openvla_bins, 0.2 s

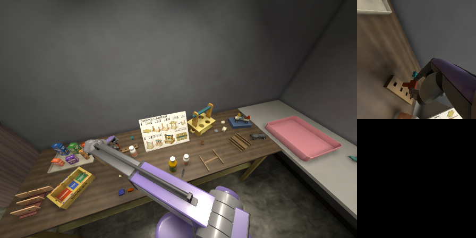R -488 212 955, 48 54 69, -28 -65 70, 3, tips 15 30 121, 17 64 123, 7 32 72, -8 28 66, -17 31 57. Base. Camera 897, 0 -74 -67

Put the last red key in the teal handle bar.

128 124 125 128 128 128 0 128 128 128 128 128 128 128 128 128 128 128 128 128 128 128 128 128 128
